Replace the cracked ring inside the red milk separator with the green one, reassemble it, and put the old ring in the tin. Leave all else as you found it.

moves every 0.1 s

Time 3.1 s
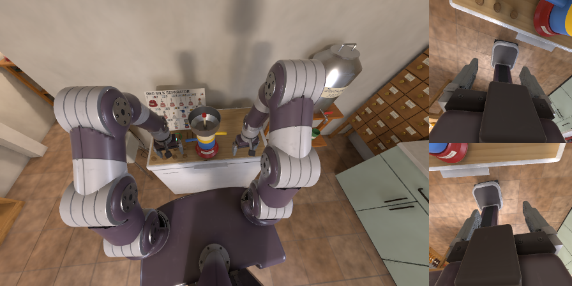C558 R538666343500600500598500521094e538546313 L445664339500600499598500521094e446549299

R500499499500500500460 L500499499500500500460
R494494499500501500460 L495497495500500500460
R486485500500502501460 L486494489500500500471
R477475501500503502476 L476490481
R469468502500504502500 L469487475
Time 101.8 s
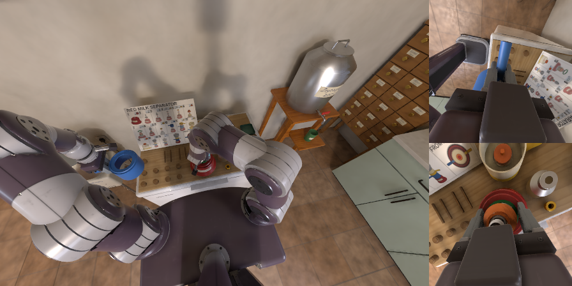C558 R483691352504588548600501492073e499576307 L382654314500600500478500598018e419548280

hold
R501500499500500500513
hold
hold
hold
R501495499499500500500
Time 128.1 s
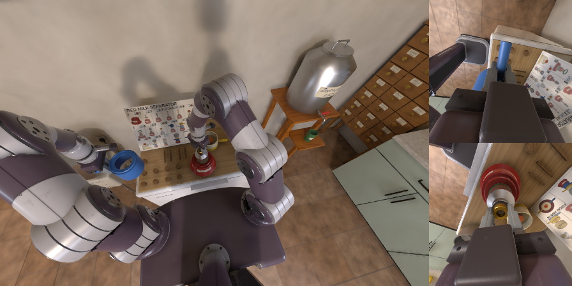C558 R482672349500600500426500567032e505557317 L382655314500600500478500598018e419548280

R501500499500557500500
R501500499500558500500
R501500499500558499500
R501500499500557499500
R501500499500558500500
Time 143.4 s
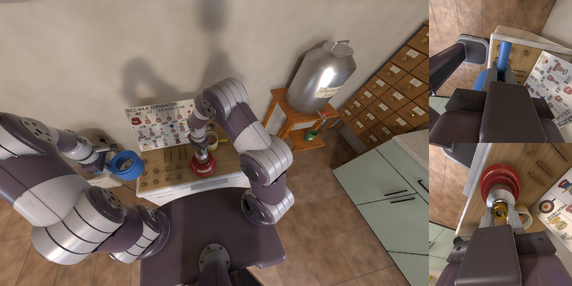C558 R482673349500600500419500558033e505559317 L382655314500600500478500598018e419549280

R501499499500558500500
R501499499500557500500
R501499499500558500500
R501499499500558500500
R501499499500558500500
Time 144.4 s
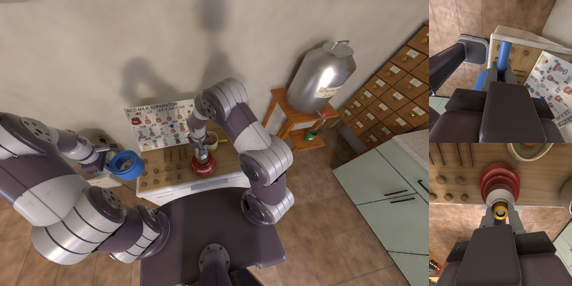C558 R482673349501600500595499532033e505559317 L382655314500600500478500598018e419549280

R501499499500558500500
R501499499500558500500
R501499499500558500500
R501499499500557500500
R501499499501557500500
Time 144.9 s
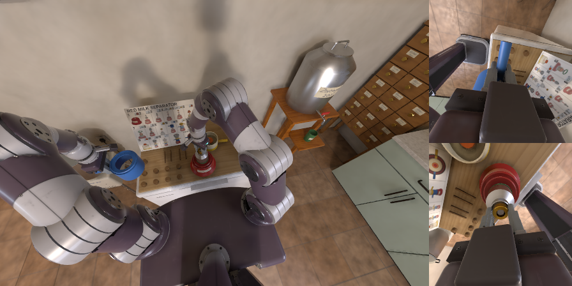C558 R482674349501600500576499435033e505559317 L382655314500600500478500598018e419549280

R501499499501558500500
R502499499500558500500
R502499500500558500500
R502499499500558500500
R501499499501557500500
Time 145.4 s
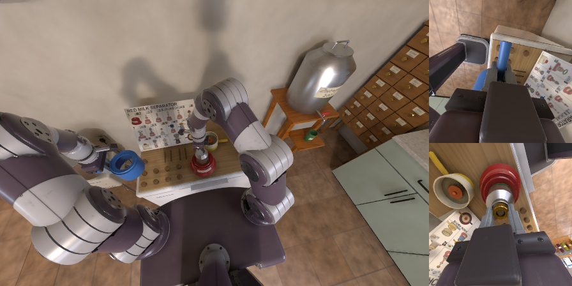C558 R482674349500600500481500402033e506560317 L382655314500600500478500598018e419549280

R501499499501557500500
R501499499500545500500
R502499499500523500500
hold
hold
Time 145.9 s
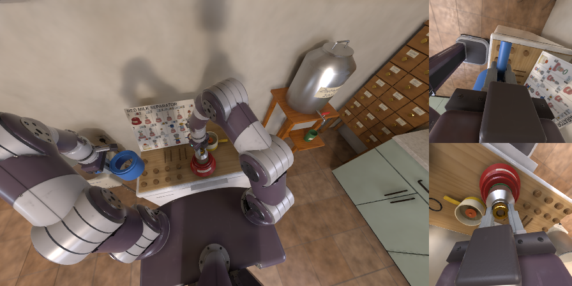C558 R482674349500600500435500424033e506559317 L382655314500600500478500598018e419549280

hold
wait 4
R502499498500500500510
R502499498500500500509
hold
hold
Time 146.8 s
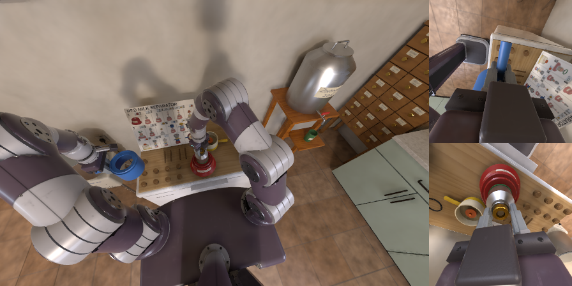C558 R482674349500600500436500424042e506559317 L382655314500600500478500598018e419549280

R501499500500489500500
R501499500500469500500
R502499500500454500500
R502500499500447500500
R502499499500447500500
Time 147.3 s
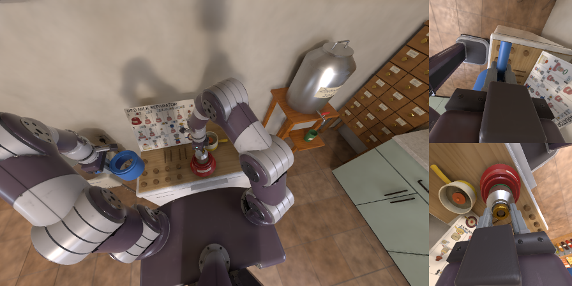C558 R483674349500600500487500401042e506559317 L382655314500600500478500598018e419549280

R501499499499447501500
R501499499499448501500
R501500499500448500500e498498503 Le500501500
R501499499500448500500
R501499499500448501500
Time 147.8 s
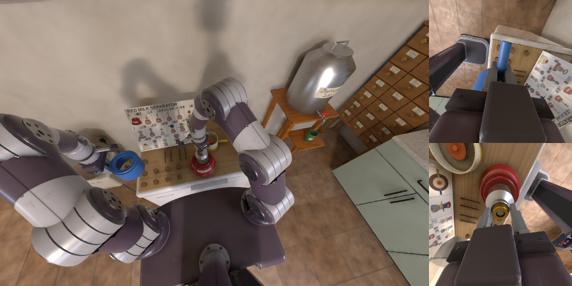C558 R482674349500600500573500432042e505560317 L382656314500600500478500598018e419550280

R502500499500448501500
R502499499500448500500
R502499499500447500500
R501499499500448500500
R501500499500448500500
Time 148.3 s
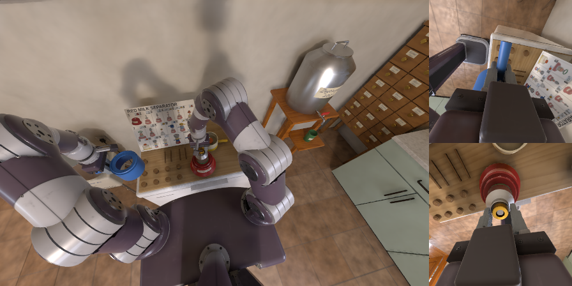C558 R483674349500600500598500520042e505559317 L382656314500600500478500598018e419550280

R501499499500448500500
R501499499499448500500
R501499499499448500500
R502500500500459501500
R502499500500479501500
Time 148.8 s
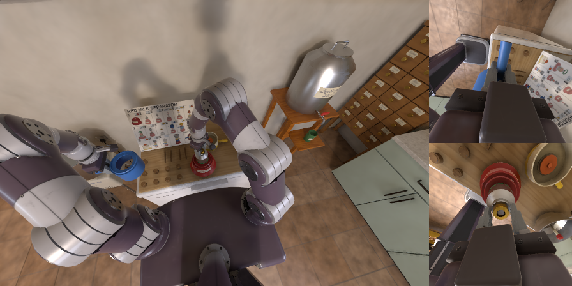C558 R483674349500600500547500588042e505560317 L382656314500600500478500598018e419550280

hold
R501499499
hold
hold
R501499499500500500460
R501499499500500500460
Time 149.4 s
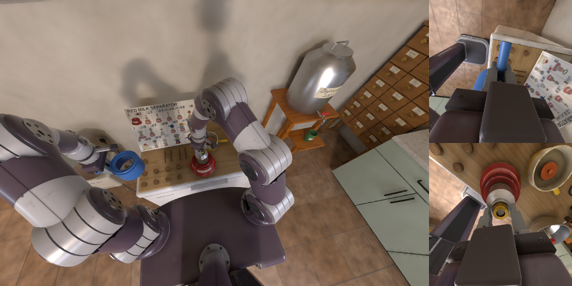C558 R483674349500600500542500591033e505560317 L382656314500600500478500598018e419550280

R501499499501500500467
hold
R501499500500504500500
R501499500500521500500
R501499499500540500500
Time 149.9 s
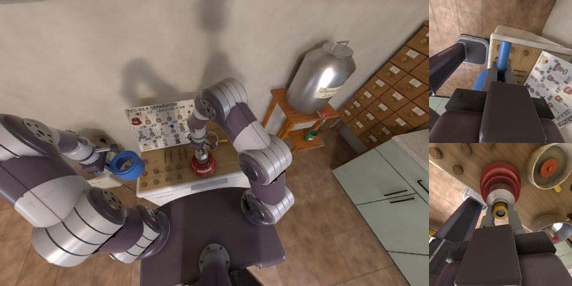C558 R482674349500600500552500585032e505560317 L382656314500600500478500598018e419550280

R502499499501551500500
R502499499501553500500
R502499500500553500500
R502499500500553499500
R502499500500553499500
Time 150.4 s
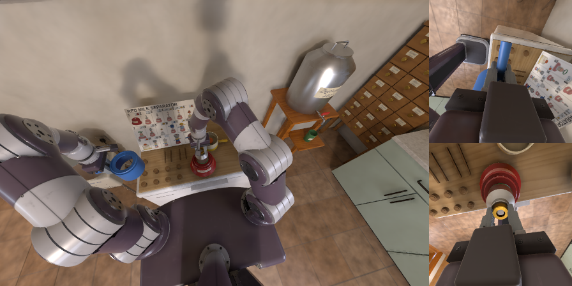C558 R483674349499600500598501518032e506560317 L383656314500600500478500598018e419550280

R502499499500553499500
R502499499500552499500
R502499499500552499500
R502499499500552499500
R502499499500552499500
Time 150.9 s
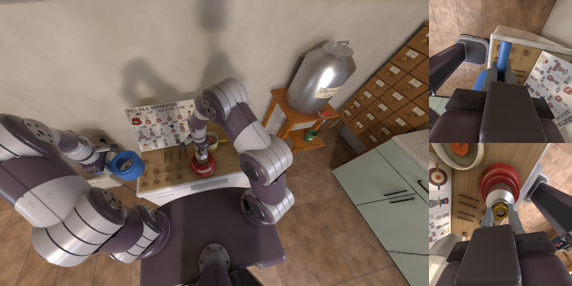C558 R482674349499600500565500424032e506560317 L383656314500600500478500598018e419550280

R502499499500552499500
R503499499500553499500
R503500499500553499500
R501499499500496500500
hold
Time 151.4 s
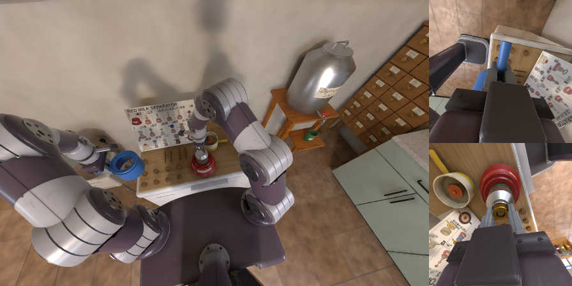C558 R483674349500600500506500400033e505560317 L383656314500600500478500598018e419550280

hold
hold
R501499499
R501499499500500501511
hold
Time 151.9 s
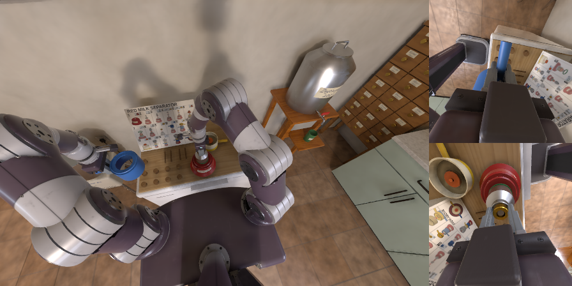C558 R482674349500600500518500402043e505560317 L382656314500600500478500598018e419550280

hold
hold
R502498500
R502489501 L511499503
R504478503 L524500507
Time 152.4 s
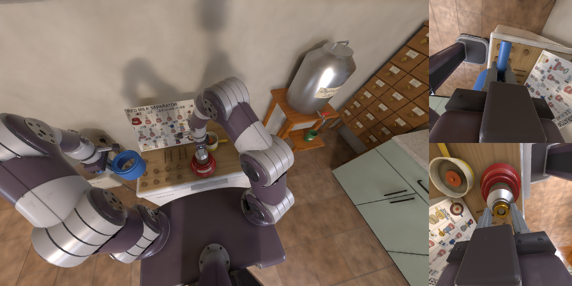C558 R483672349499600500518501402044e507559317 L385656315500600500478500598018e420549280

R511473514 L537500512
R520475526 L546501515
R526488536500499500500 L551502518
R527503540 L552502518
R526517540 L551502518
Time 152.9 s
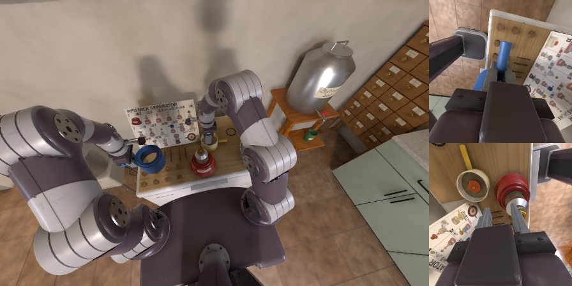C558 R491665363499600500519500402044e513557321 L405657322499600500478500598018e430548283

R524526537 L551502518
R523532534500499499500 L552502517
R523534532 L552502517
R522534531501499500500 L552502517
R521534531 L551502518
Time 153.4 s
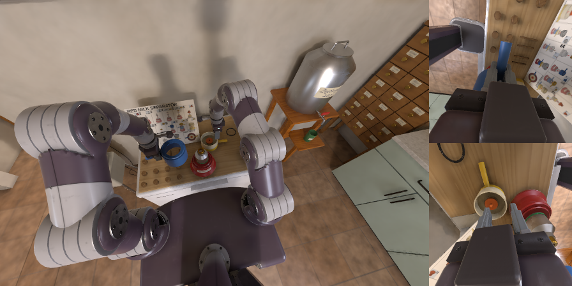C558 R505682382499600499520499402044e518572336 L434659332499600499478500598018e441548287

R520535530 L551502518
R519536528 L551502518
R513532519 L550505517
R507526509 L547510516
R502516502 L535525511501501498500
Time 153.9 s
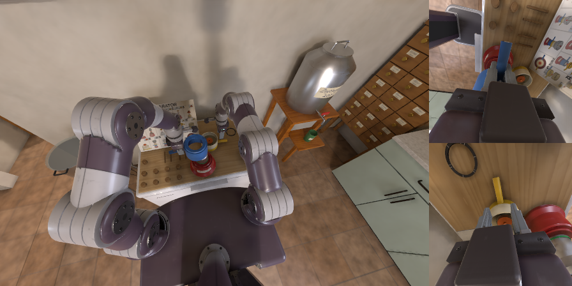C558 R511698393499600499520499402044e521590345 L459663341499600499479500598018e452553294

L519540505
L506549501
L501550501
R500500499 L499542500
L499531499
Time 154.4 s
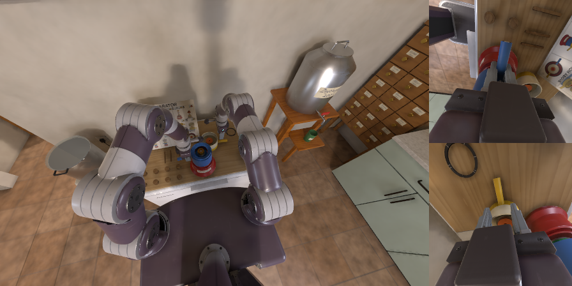C558 R512699393499600500520500402044e522591345 L462687343500600500479500598018e456568307

L500516499
L500505498
hold
hold
hold
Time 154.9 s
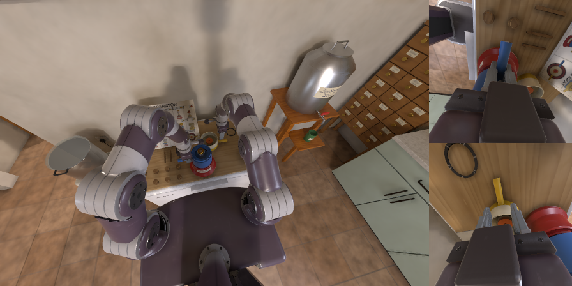C558 R512699393499600500520500402044e521591346 L462690343500600500479500598018e456571309

hold
R499499499 L499499500
R498499499
R498499499
L500499499
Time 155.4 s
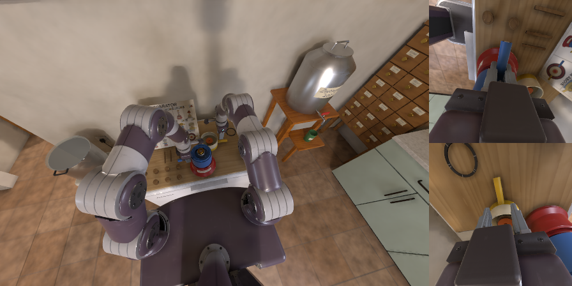C558 R511699393499600500520500402044e521592345 L461690343500600500479500598018e456571309

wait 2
L500499499
L500501499
L499503499
L499504499
L500503499
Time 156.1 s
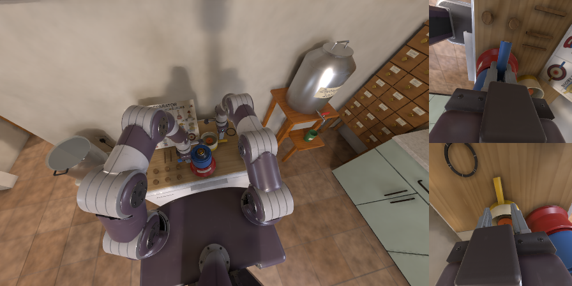C558 R511699393499600500520500402044e521592345 L461692343500600500479500598018e456572310

L500503499
L500503499
L500503499
L500503499
hold
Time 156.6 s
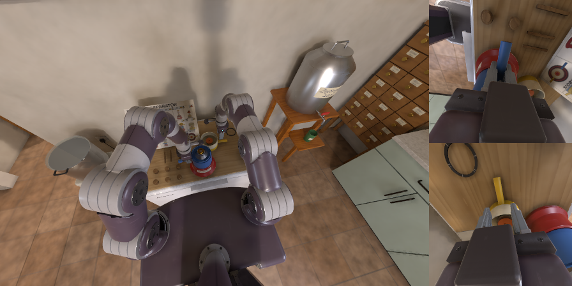C558 R511699393499600500520500402044e521592345 L461693343501600500479500598018e456574311

hold
hold
R500509499500499500500
R500519499
R500526499
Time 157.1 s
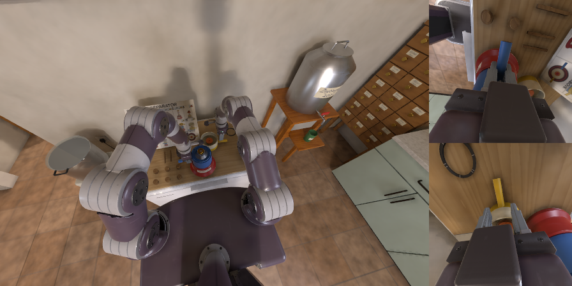C558 R511704393499600499521500402044e521595346 L461693343501600500479500598018e456574311

R500529499
R500529499
R501529499501499500500
R501525499
R500519499
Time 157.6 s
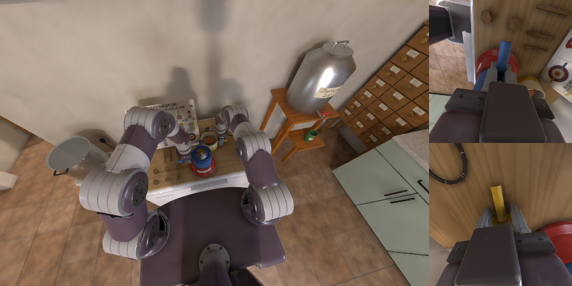C558 R511719393500600500522500402044e521609348 L461693343500600500479500598018e456574311

R500510499
hold
hold
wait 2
R500499499500500500460 L500501499500500500526
R500499499500500500460
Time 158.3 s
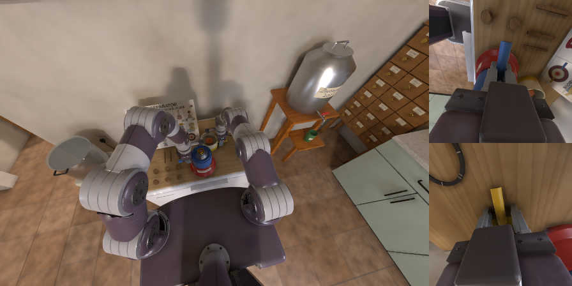C558 R511721393499600500522500402035e521611348 L461693343501600500479500598020e456574311

R500499499500500500465
L500499499
L500496498
L499485498
R499497498 L497474497
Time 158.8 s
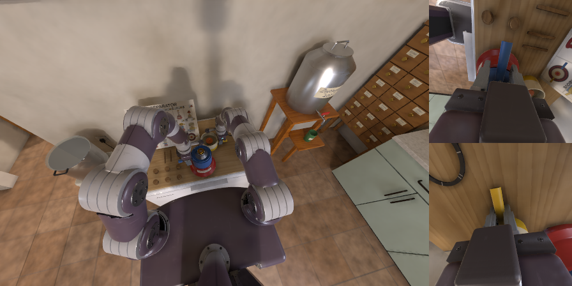C558 R511721393499600500522500402018e521611348 L461692343500600500479500598044e456572310

R499485498 L486467492
R499469498 L473468483
R498453494 L461474476
R497445490 L455480472
R497442487 L454484471
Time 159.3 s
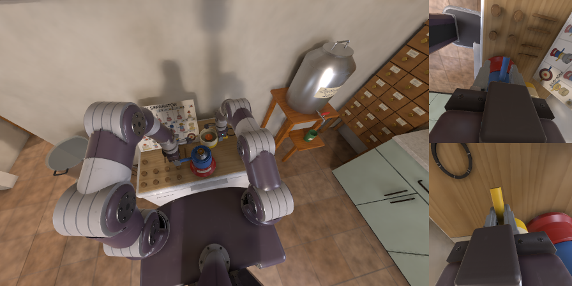C558 R511705391500600501522501403018e520595346 L447678335501600500479500598044e447559300

R497441486 L454484472
R497443485 L455485472
R497442485499501500500 L456485473499499502500
R496445481 L465488478
R495448475 L475492484
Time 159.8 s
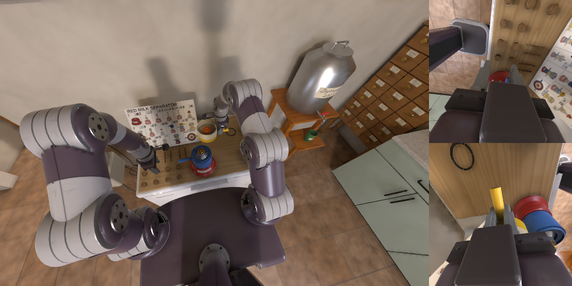C558 R509676384500600501522501402018e521570335 L426670322501600500479500598044e436552289

R492457465 L486496491
R490468456 L495498496
R489481448499501500500
R489494447
R490513453
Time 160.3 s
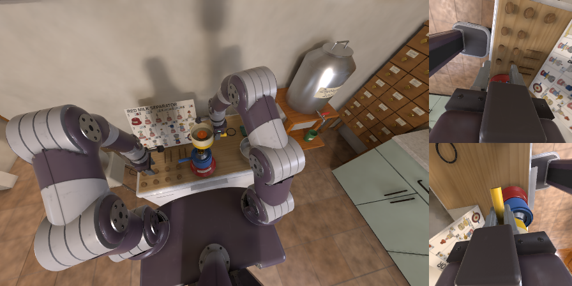C558 R503663361500600501521501402018e520553318 L422669320500600500479500598044e434551288

R492528465
R496533480
R499528492
R500516497
hold
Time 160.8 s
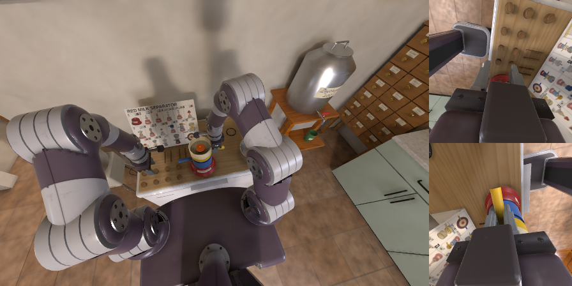C558 R501676352500600500521500402018e515559320 L422669320500600500478500598044e434551287

hold
R501498499
hold
hold
hold
